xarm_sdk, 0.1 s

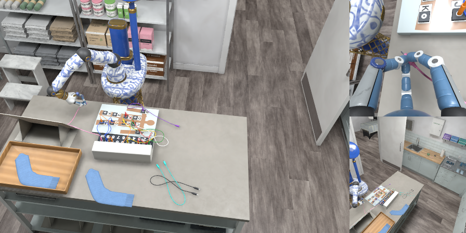R 392 -158 95, -30 63 -72, 78 -27 -56, 1, tips 0 -6 143, 10 0 144, -9 1 144. Base. Camera 1869 646 1796, -64 -6 -76, -11 99 1
arm.set_servo_cartesian([391.9, -158.4, 94.8, -141.8, -24.0, 53.0])
arm.set_gripper_position(8)
arm.move_thumb(0.0, -6.4, 142.7)
arm.move_index(10.1, 0.1, 143.9)
arm.move_middle(-9.5, 0.6, 144.1)
base.move(0.0, 0.0, 0.0)

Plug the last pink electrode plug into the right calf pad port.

arm.set_servo_cartesian([393.2, -148.4, 114.4, -150.0, -33.9, 65.7])
arm.set_gripper_position(92)
arm.move_thumb(0.0, 9.2, 131.9)
arm.move_index(-16.0, -9.5, 124.3)
arm.move_middle(16.5, -9.7, 124.4)
base.move(0.0, -0.1, 0.0)
